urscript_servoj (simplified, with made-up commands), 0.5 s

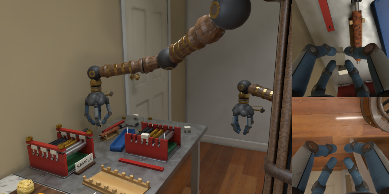R joints -50 -24 51 117 18 -100 -66, 421 -358 725, 0 -1 -100, 32 95 -1, 31, tips 0 -25 178, 26 0 179, 0 26 178, -26 0 179. L joints -15 65 84 59 -65 -82 15, 811 432 853, 1 0 -100, -50 -86 -1, 35, tips 0 27 179, 26 -1 178, 1 -27 179, -25 1 178. Torso joints 414. Base. Camera -462 944 1309, 81 -54 -23, -56 -83 -3
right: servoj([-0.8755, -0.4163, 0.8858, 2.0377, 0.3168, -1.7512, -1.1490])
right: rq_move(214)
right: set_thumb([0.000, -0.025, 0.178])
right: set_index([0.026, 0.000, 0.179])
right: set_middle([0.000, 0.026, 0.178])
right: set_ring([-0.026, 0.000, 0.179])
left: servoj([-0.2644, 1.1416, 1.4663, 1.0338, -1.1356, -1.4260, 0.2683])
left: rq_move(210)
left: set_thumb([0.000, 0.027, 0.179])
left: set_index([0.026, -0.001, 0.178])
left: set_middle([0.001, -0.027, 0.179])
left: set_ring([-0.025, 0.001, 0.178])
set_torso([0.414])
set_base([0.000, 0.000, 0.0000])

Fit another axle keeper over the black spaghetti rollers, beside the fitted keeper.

right: servoj([-0.8758, -0.4156, 0.8864, 2.0368, 0.3168, -1.7509, -1.1495])
right: set_thumb([0.000, -0.026, 0.178])
right: set_index([0.027, 0.000, 0.179])
right: set_middle([0.000, 0.025, 0.178])
left: servoj([-0.4955, 1.0682, 1.4830, 1.5297, -1.0586, -1.6251, -0.3779])
left: rq_move(229)
left: set_thumb([0.000, 0.023, 0.177])
left: set_index([0.023, 0.002, 0.176])
left: set_middle([-0.001, -0.021, 0.177])
left: set_ring([-0.023, -0.001, 0.177])
